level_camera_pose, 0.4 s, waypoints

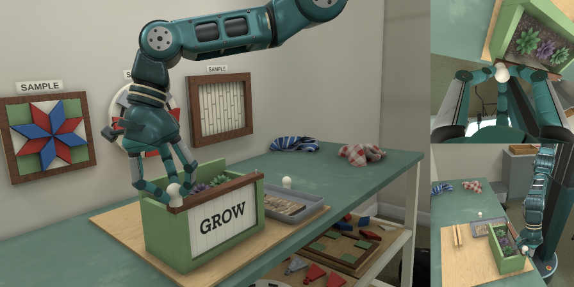R -84 187 529, 23 96 16, 78 -28 55, 22, tips 0 -21 153, 18 10 152, -15 8 151. Base. Camera 361, -1 21 98, 100 7 0
R479547382523596516578472555022t500500500i500500500m500500500 B500500500

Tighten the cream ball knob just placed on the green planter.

R479547383526596509591473530008t500514493i483489491m511494493
